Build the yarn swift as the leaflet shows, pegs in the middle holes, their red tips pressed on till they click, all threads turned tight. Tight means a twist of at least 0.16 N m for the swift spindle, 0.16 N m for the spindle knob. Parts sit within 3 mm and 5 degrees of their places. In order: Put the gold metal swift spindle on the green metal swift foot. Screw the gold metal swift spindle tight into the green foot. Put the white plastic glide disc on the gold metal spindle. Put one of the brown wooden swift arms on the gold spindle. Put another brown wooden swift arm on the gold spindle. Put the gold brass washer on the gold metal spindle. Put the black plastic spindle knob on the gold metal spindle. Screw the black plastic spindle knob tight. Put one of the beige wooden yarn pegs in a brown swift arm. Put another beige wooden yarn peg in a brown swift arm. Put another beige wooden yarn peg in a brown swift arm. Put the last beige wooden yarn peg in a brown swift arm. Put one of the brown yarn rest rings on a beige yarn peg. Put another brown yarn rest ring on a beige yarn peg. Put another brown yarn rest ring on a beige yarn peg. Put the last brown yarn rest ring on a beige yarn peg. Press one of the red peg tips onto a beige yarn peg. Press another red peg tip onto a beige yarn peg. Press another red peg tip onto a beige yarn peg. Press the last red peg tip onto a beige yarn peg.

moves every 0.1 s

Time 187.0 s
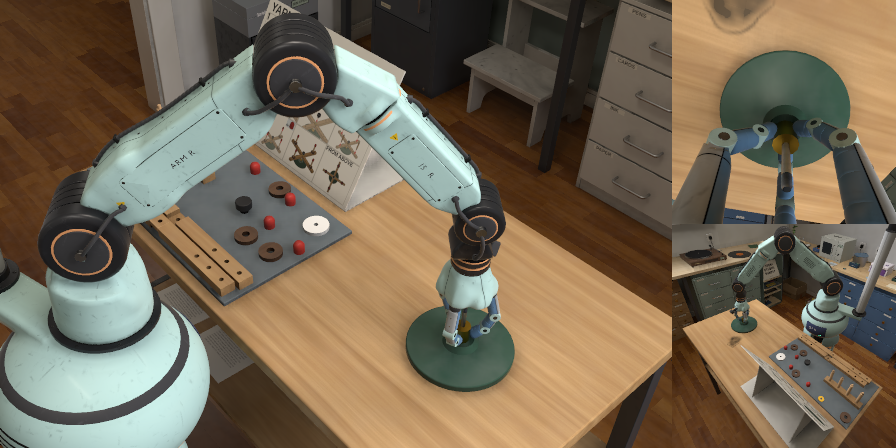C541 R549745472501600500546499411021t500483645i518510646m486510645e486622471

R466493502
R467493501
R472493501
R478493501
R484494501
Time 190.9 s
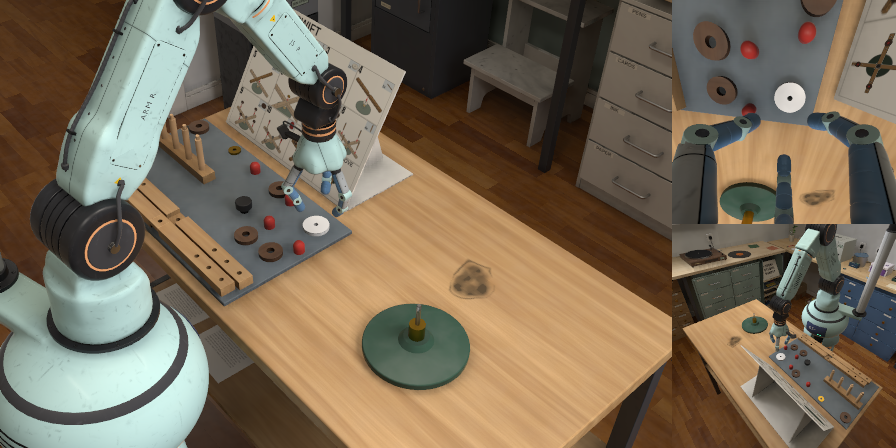C541 R492735543500600499593500536061t500461646i533519646m467519647e452606504

R492517514501483501500
R497512506501489500500
R499507502
hold
R500501500
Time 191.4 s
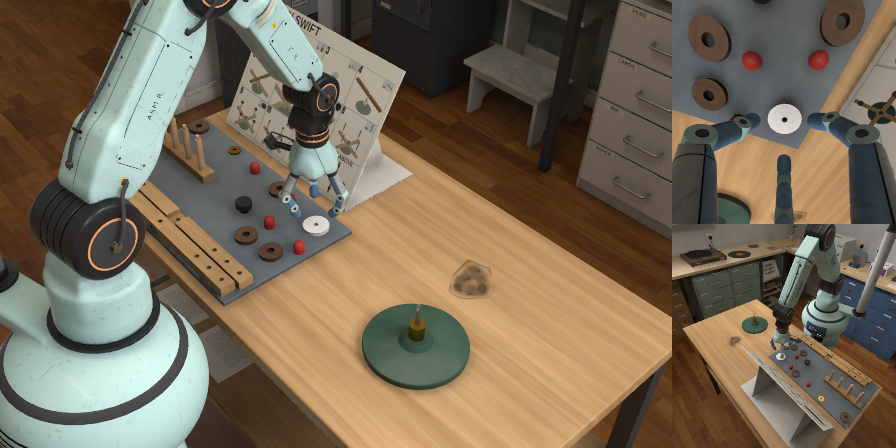C541 R489741547500600500585500552061t500461646i533519646m467519647e454609508

hold
hold
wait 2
R501506500
R502513499500500501500
R502520500
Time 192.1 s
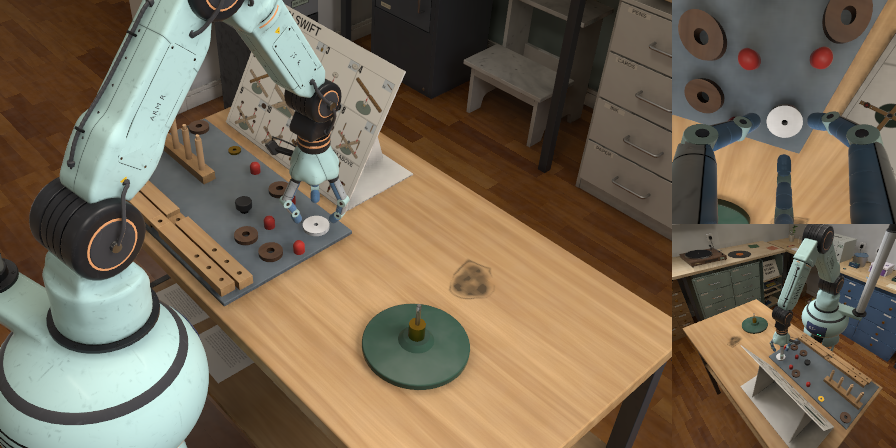C541 R490745547499600500585500552061t500461646i533519646m467519647e455611509

R501523500
R500519500
R500512500
R500506500
hold
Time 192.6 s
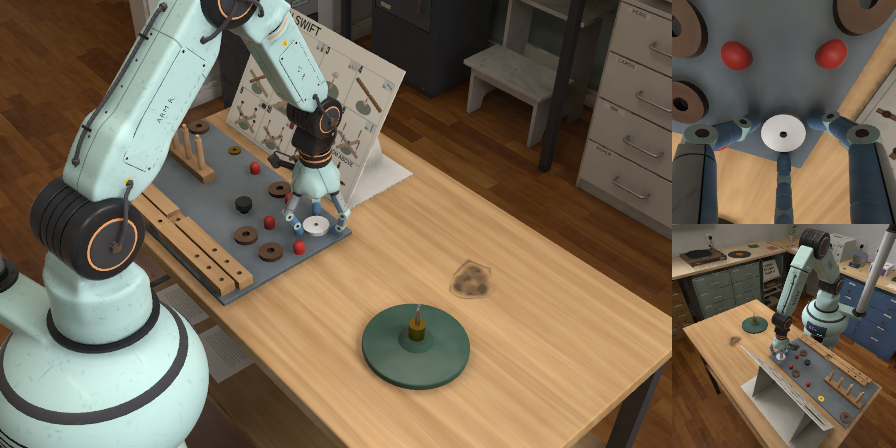C541 R490751547500600500585500552061t500461646i534519646m467519646e459616513

hold
Rt500509500i492495500m504498500
hold
Rt500504500i496498500
Rt500503500i496498500m504498500
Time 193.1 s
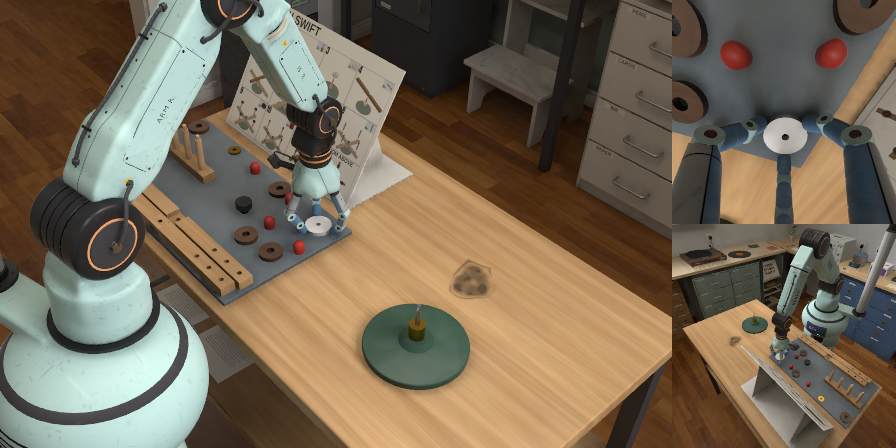C541 R490751547500600500585500552051t500469646i528516646m468519646e459616513

hold
Rt500500501i500500501m501500500
Rt500503499i495498499m505497499
Rt500505498i493496498m508495498
hold
